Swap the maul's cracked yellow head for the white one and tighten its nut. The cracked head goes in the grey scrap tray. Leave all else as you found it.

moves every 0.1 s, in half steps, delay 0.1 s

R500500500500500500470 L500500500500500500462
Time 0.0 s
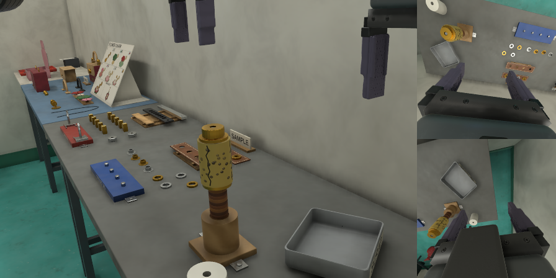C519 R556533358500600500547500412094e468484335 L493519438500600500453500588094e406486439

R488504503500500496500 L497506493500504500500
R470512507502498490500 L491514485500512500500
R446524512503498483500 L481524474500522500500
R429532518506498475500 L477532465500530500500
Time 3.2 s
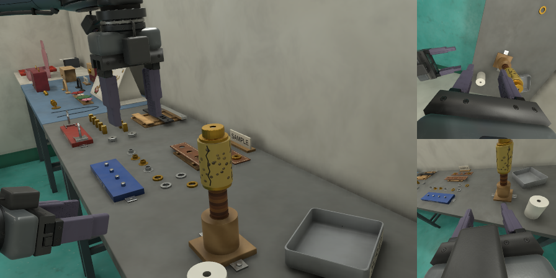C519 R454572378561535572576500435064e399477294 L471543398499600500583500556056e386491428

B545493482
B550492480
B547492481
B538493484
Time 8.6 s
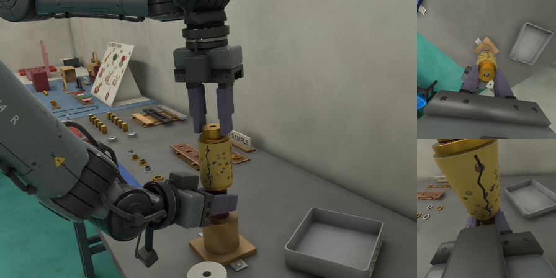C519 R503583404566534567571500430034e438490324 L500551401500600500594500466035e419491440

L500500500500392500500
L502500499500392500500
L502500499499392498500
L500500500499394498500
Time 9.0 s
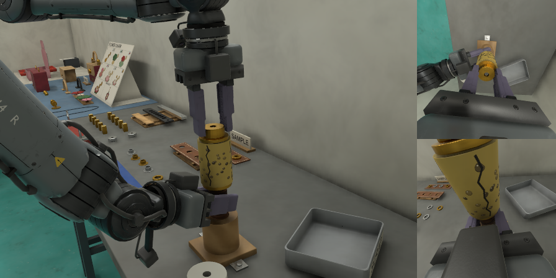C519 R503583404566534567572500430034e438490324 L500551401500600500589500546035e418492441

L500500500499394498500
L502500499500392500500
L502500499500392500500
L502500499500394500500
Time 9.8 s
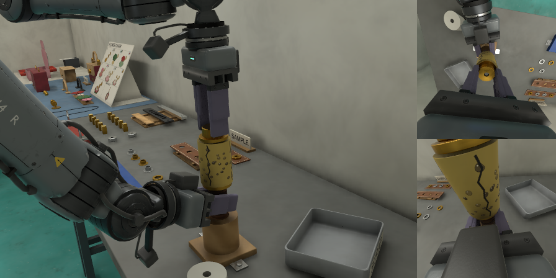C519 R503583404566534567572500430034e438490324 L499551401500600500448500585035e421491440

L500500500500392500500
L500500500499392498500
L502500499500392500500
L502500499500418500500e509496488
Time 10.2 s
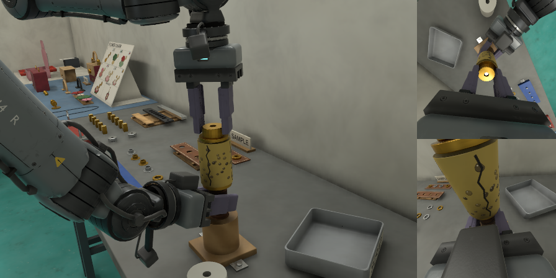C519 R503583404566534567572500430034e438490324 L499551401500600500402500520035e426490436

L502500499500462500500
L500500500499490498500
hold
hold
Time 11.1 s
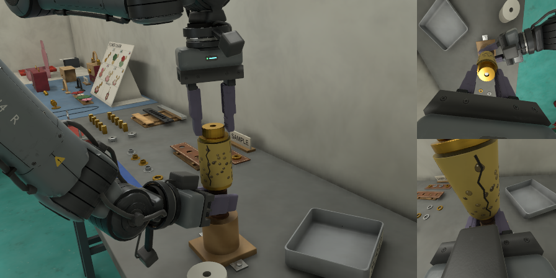C519 R503583404566534567571500430034e438489324 L500551401500600500402500482045e427489435

hold
L500500500500524500500
L500500500500564500500
L498502501500592500500
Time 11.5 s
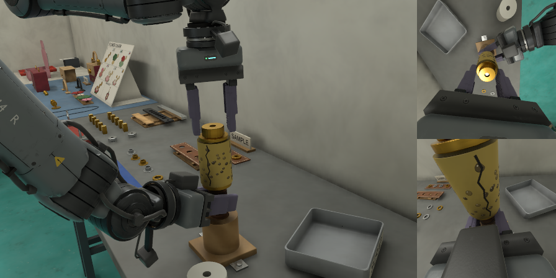C519 R503583404566534567571500430034e438489324 L500550401500600500400500496045e427490435

L500502500500602500500
L500500500500602500500
L500498500499602498500
L500500500498602501500
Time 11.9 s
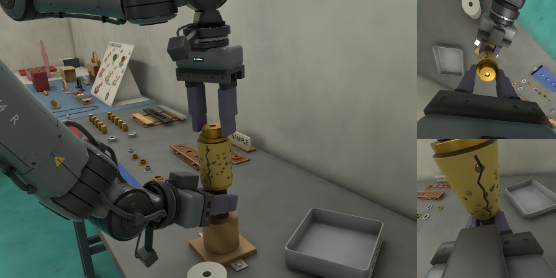C519 R503583404566534567572500430034e438489324 L500551401500600501426500567045e423491439

L500502500498600501500
L500500500500600500500
L498500501500602500500
L500500500500602500500
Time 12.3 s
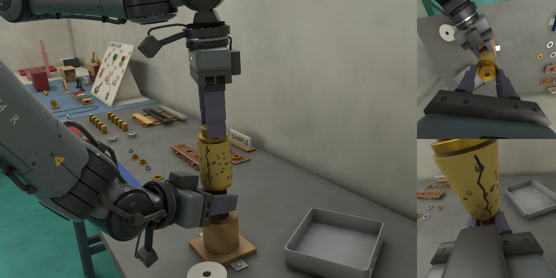C519 R503583404566534567572500430034e438489324 L500551401500600500494500600045e420491440

L500500500500602500500
L500500500500602500500
L500500500498600501500
L500500500498600501500
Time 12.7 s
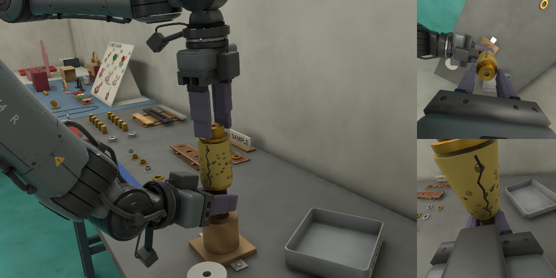C519 R503583404566534567572500430034e438489324 L500551401500600500566500575045e418491441

L500500500500602500500
L500500500500602500500
L500500500500600500500
L500500500500600500500
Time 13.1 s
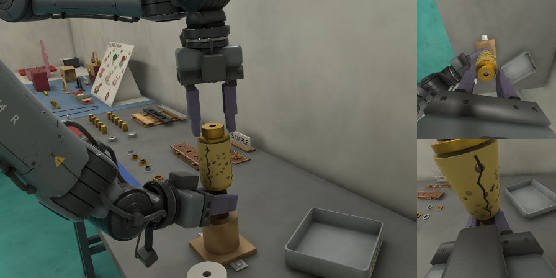C519 R503583404566534567572500430034e438489324 L500551401500600500600500507045e419491440

L500500500500602500500
L500500500500602500500
L500500500498602501500
L500500500498602501500
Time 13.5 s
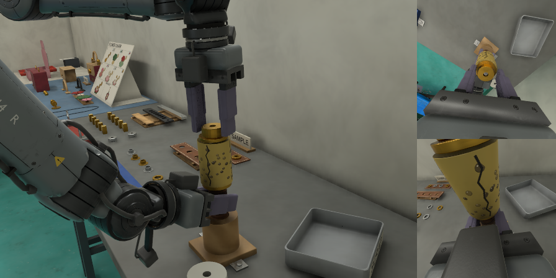C519 R503583404566534567572500430034e438489324 L500551401500600500576500435045e421491439

L500500500500600500500
L500502500500600500500
L500500500500602500500
L500500500500602500500e519496496
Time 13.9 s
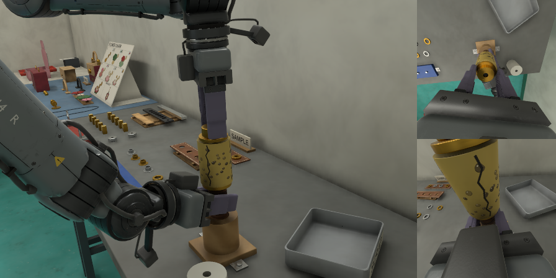C519 R503583404566534567572500430034e438489324 L500551401500600500509500400045e426490438

L501500502500600500500e508498498
L498502501501578502500e499500498
L500500500500538500500
L499500498
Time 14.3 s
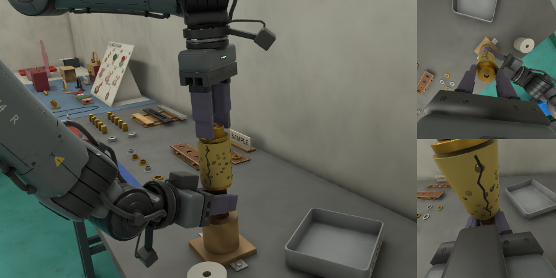C519 R503583404566534567572500430034e438489324 L500551401500600500447500415045e428490438

hold
hold
L498500501500498500479
hold
hold
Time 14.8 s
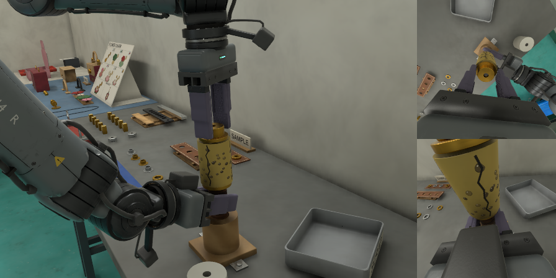C519 R503583404566534567572500430034e438489324 L500551401500600500447500415045e428490438

hold
hold
hold
L500500500500478500500
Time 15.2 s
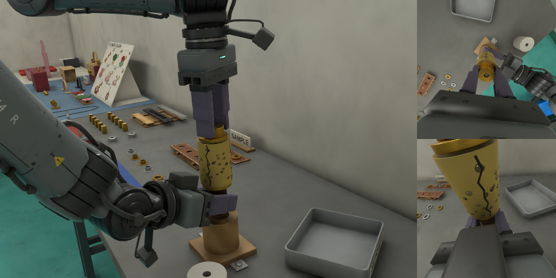C519 R503583404566534567572500430034e438489324 L500551401500600500447500415035e428490438

L500500500500436500500
L500500500500408500500
L500500500500398500500
L499500498500398500500
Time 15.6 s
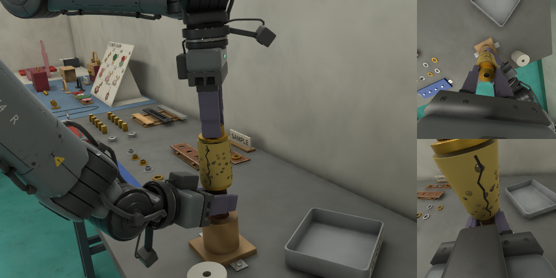C519 R503583404566534567572500430034e438489324 L500551401500600500495500400035e425490438

L499500498500398500500
L499500498498398501500
L499500498498398501500
L499500498498400501500
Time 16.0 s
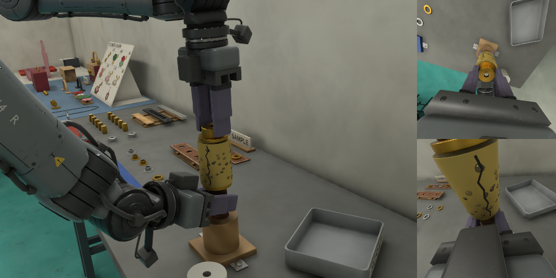C519 R503583404566534567572500430034e438489324 L500551401500600500567500426035e421491439

L501500497500400500500
L501500497500398500500
L501500497500398500500
L499500498499398498500
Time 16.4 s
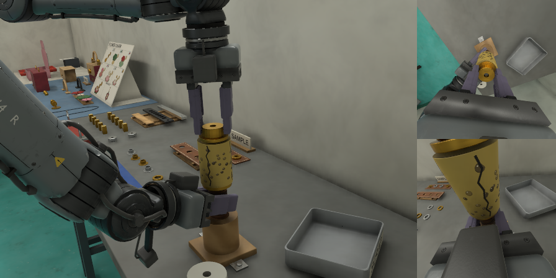C519 R503583404566534567572500430034e438489324 L500551401500600501600500494035e419491440

L499500498497398499500
L502500499498398501500
L501500497500400500500
L501500497500398500500
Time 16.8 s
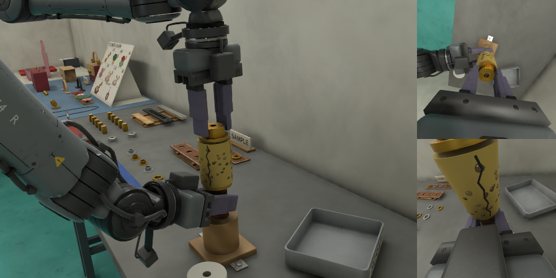C519 R503583404566534567572500430034e438489324 L499551401500600500575500566035e418491441

L502500499499398498500
L502500499498398501500
L502500499500398500500
L501500497500400500500
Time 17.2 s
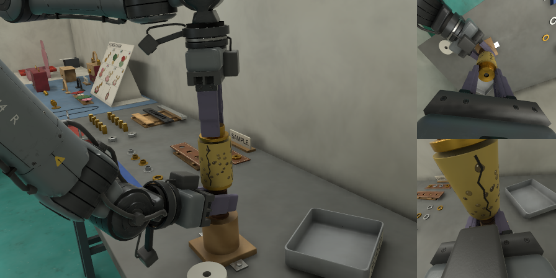C519 R503583404566534567572500430034e438489324 L499551401500600500507500600035e419491441

L502500499499398498500
L502500499499398498500
L502500499500398500500e522496483
L502500499500400500500
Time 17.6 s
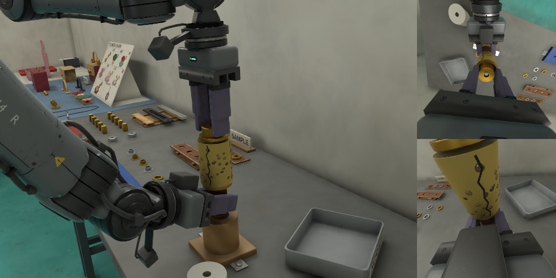C519 R503583404566534567572500430034e438489324 L499551401500600500435500576035e422491439

L502500499500398500500
L500500500499398498500
L499500498500398500500e507498489
L500500500500422500500
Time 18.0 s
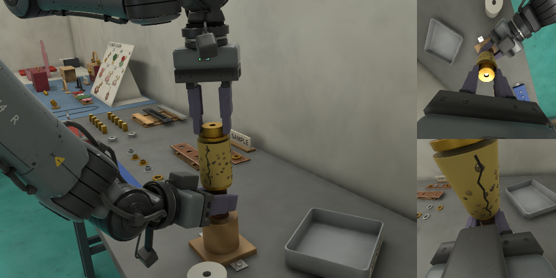C519 R503583404566534567572500430034e438489324 L499551401500600500400500508035e427490435

L500500500500464500500
L499500498500492500500
L500500500
hold
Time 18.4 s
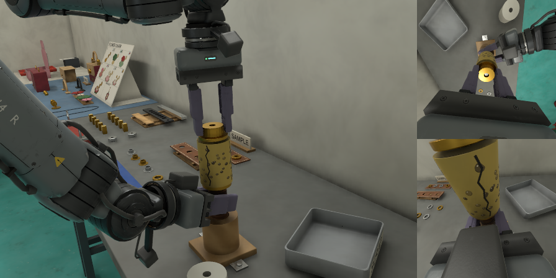C519 R503583404566534567572500430034e438489324 L499551401500600500402500482035e427489435

L500500500500500500510
hold
hold
hold
L500500500500524500500
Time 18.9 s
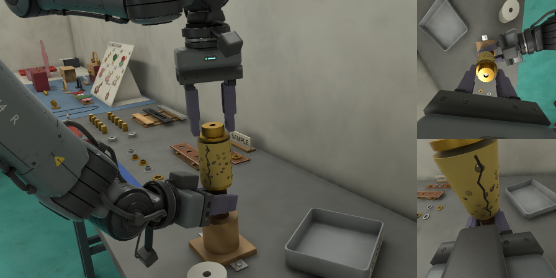C519 R503583404566534567572500430034e438489324 L499551401500600500402500482045e427489435

L500500500500564500500
L500500500500592500500
L500500500500602500500
L500500500500602500500
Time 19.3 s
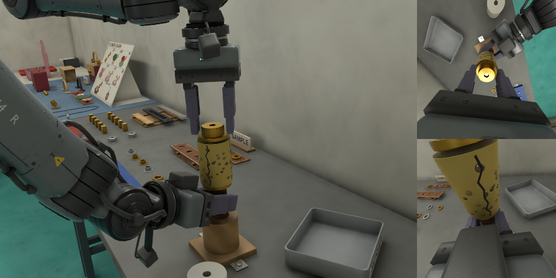C519 R503583404566534567572500430034e438489324 L499551401500600500403500524045e425490437

L499500503500602500500
L500500500498600501500
L500500500498602501500
L500500500500602500500
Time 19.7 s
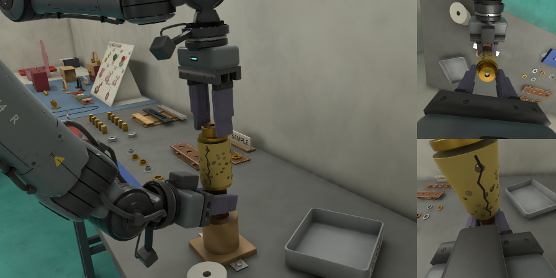C519 R503583404566534567572500430034e438489324 L499551401500600500448500585045e421491440

L500500500500600500500
L500500500500600500500
L500500500500602500500
L500500500498602501500
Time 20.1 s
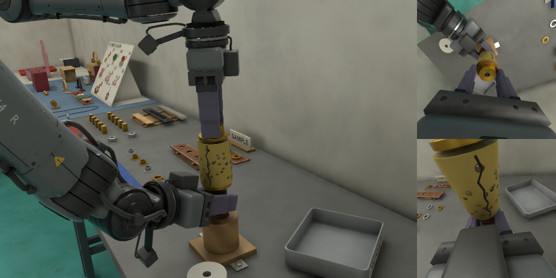C519 R503583404566534567572500430034e438489324 L499551401500600500523500597045e419491441

L500500500498602501500
L500500500500602500500
L500500500499600498500
L500500500500600500500
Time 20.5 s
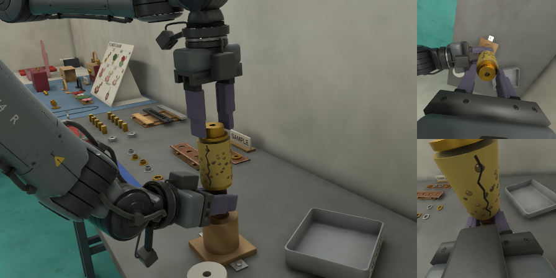C519 R503583404566534567572500430034e438489324 L499551401500600500585500553045e418491440

L500500500500602500500
L500500500500602500500
L500500500500602500500
L500500500500600500500
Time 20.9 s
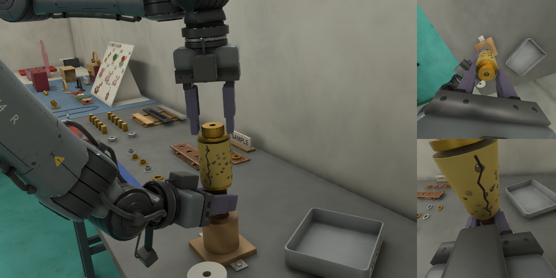C519 R503583404566534567572500430034e438489324 L499551401500600500598500478045e419491440

L500500500500600500500
L500500500500602500500
L500500500500602500500
L500500500501602502500
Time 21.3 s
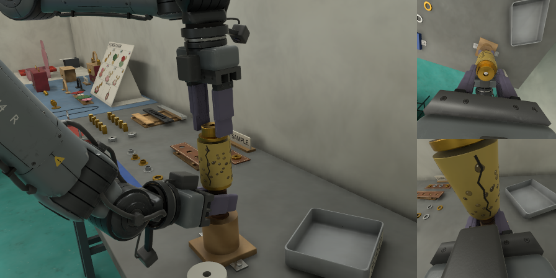C519 R503583404566534567572500430034e438489324 L499551401501600500554500416045e423491439

L501500502501600502500
L500500500498600501500
L498500501498600501500e510498497
L500500500500578500500
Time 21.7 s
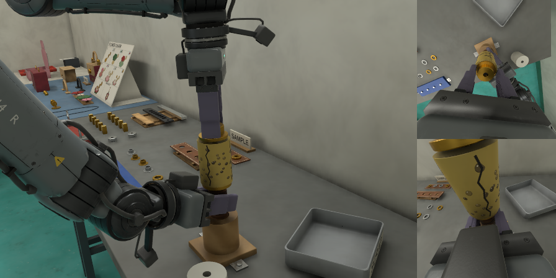C519 R503583404566534567572500430034e438489324 L499551401500600500480500402045e428490437

L499500498500538500500
hold
L500500500
hold
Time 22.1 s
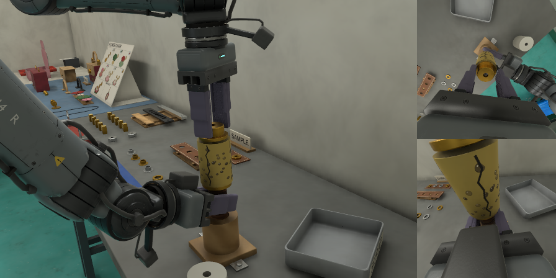C519 R503583404566534567572500430034e438489324 L499551401500600500446500416045e429489437

L500500500500500500479
hold
hold
hold
hold
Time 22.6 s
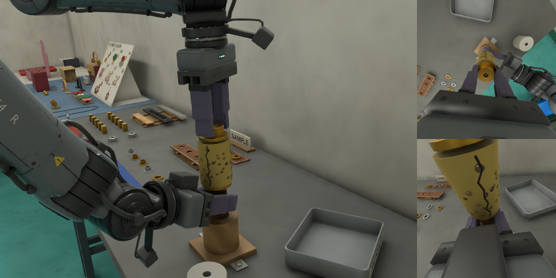C519 R502583404566534567572500430034e438489324 L499551401500600500446500416035e429489437

hold
L500500500500476500500
L500500500500434500500
L498500501500406500500
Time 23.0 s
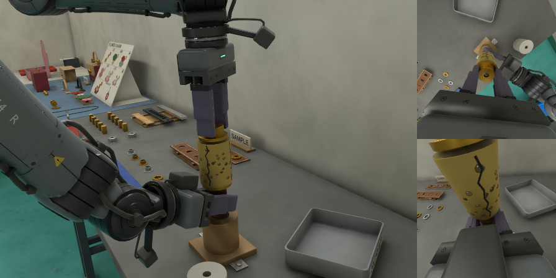C519 R502583404566534567572500430034e438489324 L500551401500600500459500409035e429489437

L497500499500400500500
L500500500500398500500
L499500498500396500500
L500500500498398501500
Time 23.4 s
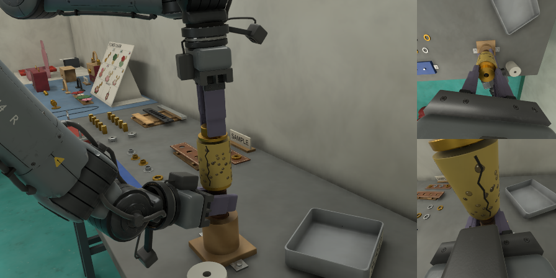C519 R502583404566534567572500430034e438489324 L499550401500600500533500406035e423491438

L499500498498398501500
L499500498500396500500
L499500498500396500500
L500500500500398500500
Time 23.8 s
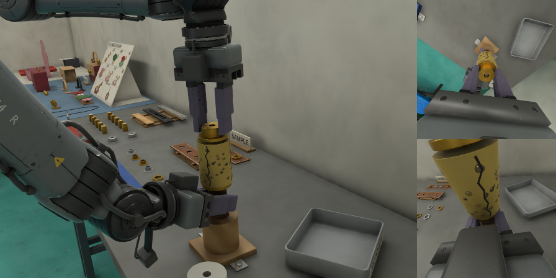C519 R502583404566534567572500430034e438489324 L499550401500600500590500456035e420491439

L500500500500398500500
L499500498498398501500
L499500498500398500500
L499500498500398500500
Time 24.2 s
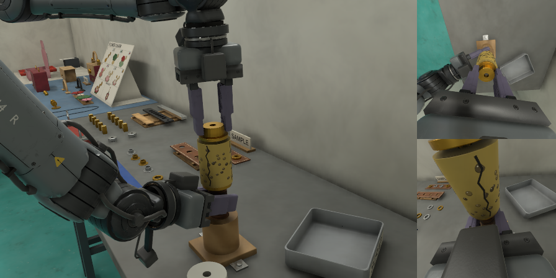C519 R503583404566534567572501430034e438489324 L499550401500600500595500532035e418491440

L500500500498398501500
L500500500498398501500
L502500499498398501500
L501500497500398500500
